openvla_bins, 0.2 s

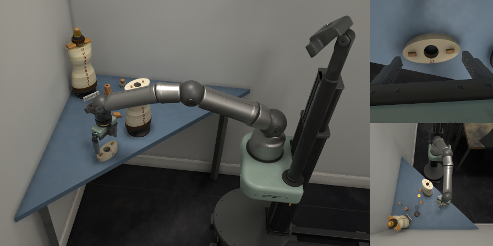R -341 85 1770, -6 72 69, 50 -58 64, 109. Base. Camera 1364, 6 -72 -69

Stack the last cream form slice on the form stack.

127 138 137 128 128 128 253 128 128 128
